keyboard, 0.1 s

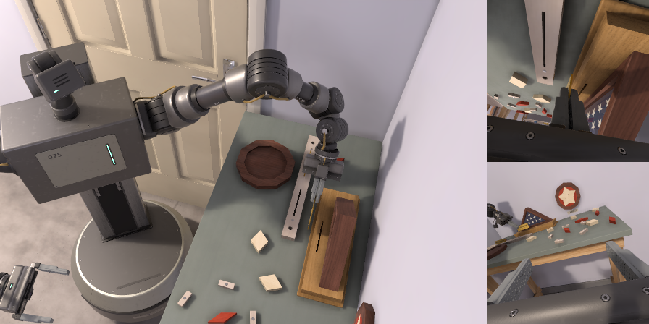R -470 1129 402, 99 7 -13, -14 11 -98, 110. L 216 1144 702, -18 79 -59, 96 0 -28, 2. Base. Camera 1232, 0 81 59, 100 0 0

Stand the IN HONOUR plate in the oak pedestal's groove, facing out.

L> d5 f2 s13 k2 j1 x2
